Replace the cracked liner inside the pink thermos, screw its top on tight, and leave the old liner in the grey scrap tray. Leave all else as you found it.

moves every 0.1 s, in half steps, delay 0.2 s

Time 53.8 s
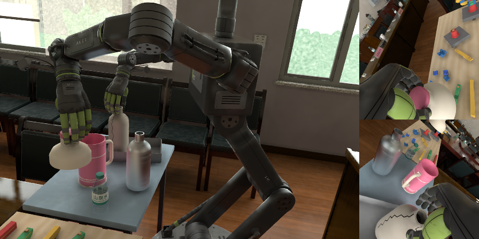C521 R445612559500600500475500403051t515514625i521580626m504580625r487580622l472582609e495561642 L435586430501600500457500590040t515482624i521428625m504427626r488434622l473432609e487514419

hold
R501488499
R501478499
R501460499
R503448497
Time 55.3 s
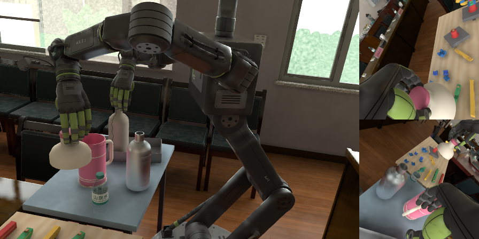C521 R458598530500600500494500400051t515514625i521580626m504580625r487580622l472582609e475571624 L435586430501600500457500590040t515482624i521428625m504427626r488434622l473432609e487514419

R545496399497482500500
R545498402499482499500
R539498413500484500500
R531498429499486501500
R522498451499490501500
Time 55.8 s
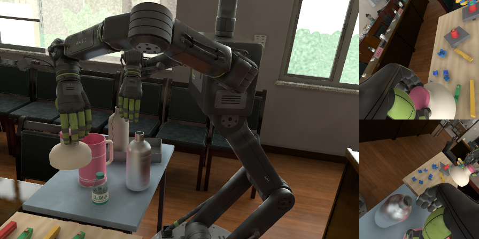C521 R470598504500600500510500401051t515514625i521580626m504580625r487580622l472582609e460577598 L435586430501600500457500590040t515482624i521428625m504427626r488434622l473432609e487514419

R515498472
R509498489499498499500
hold
hold
hold
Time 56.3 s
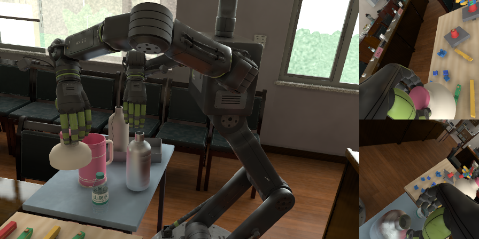C521 R473598496500600500516500401051t515514625i521580626m504580625r487580622l472582609e458578589 L435586429501600500457500590040t515482624i521428625m504427626r488434622l473432609e487514419

hold
hold
R501498504
hold
hold
hold
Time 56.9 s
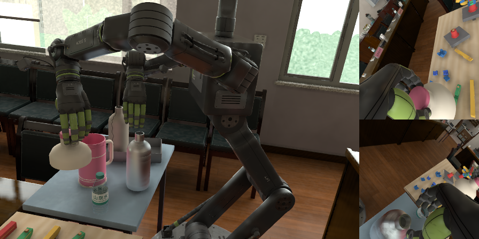C521 R473598496500600500515500401051t515514625i521580626m504580625r487580622l472582609e458578590 L435586429501600500457500590040t515482624i521428625m504427626r488434622l473432609e487514419

R507506504
R511514506
R510528504
R506540503
R503546503
R501544501t500505500i500495500m500495500r500495500l500494500
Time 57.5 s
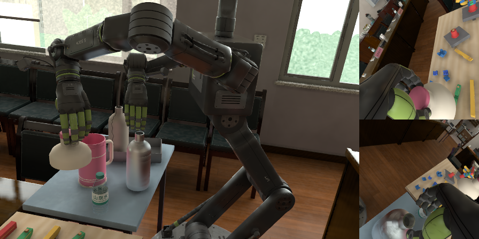C521 R474603497500600500515500401051t515514625i521580626m504580625r487580622l472582609e461581592 L435586429501600500457500590040t515482624i521428625m504427626r488434622l473432609e487514419

R501532501
R501518501t500510500i500490500m500490500r500489500l500489500
Rt500511500i500487500m500488500r500487500l500487500
R503500503t500511500i500487500m500488500r500487499l501488500
Rt500507500i500494500m500495500r500494499l501495500
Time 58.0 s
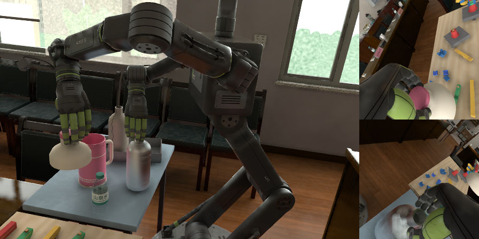C521 R474612497500600500515500401036t515521625i521572626m504572625r487572622l472573609e463585593 L435586430501600500457500590040t515482624i521428625m504427626r488434622l473432609e487514419

Rt500505498i500498499m500500499r500497500l500498500
R501500501t501514495i500494497m500499498r500499500
Rt502522493i499490496m500496497l500499500
Ri499488497m500494498
Rm500493498r500499500
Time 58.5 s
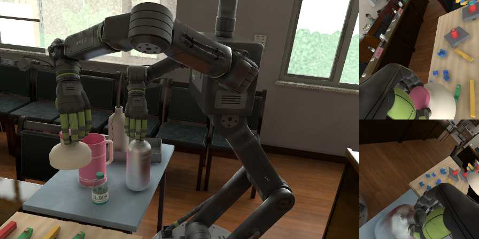C521 R474612497500600500515500401028t515525624i521567626m504568625r487563622l472565609e463585594 L435586430501600500457500590040t515482624i521428625m504427626r488434622l473432609e487514419

Ri500487496
hold
hold
R503488500
R503474500
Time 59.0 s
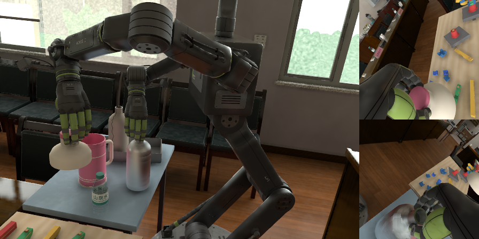C521 R474612497500600499515499401027t515526624i522567625m504568625r487562622l472564609e463585594 L435586430501600500457500590040t515482624i521428625m504427626r488434622l473432609e487514419

R500452500
R499432501500502503500
R493412501500508500500
R486402502500514500500
R474398502500526500500
